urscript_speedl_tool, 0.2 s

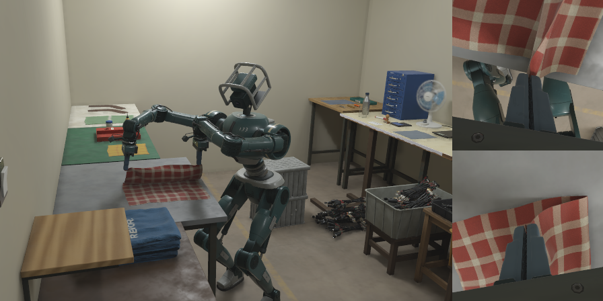R -479 712 2010, -15 99 -6, -33 1 94, 2. L -125 711 2111, -4 100 -2, -31 1 95, 2. Base. Camera 1639, 1 29 96, 100 -2 0

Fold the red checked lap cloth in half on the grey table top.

speedl(in_tool([0.000, 0.000, 0.000, 0.00, 0.00, 0.00]), a=5) # right
rq_move(255) # right
speedl(in_tool([0.000, 0.000, 0.000, 0.00, 0.00, 0.00]), a=5) # left
rq_move(255) # left
set_base([0.093, 0.144, 0.02])
